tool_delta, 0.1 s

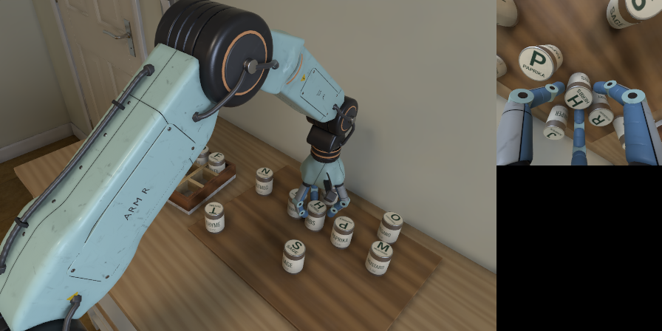R 165 606 619, 1 100 1, -87 1 49, 50, tips 0 -33 146, 29 17 146, -28 16 146. Base. Camera 678, 1 62 79, 100 -1 0

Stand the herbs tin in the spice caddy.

R500500500500500500492t500504500i496498500m505498500 B500500500
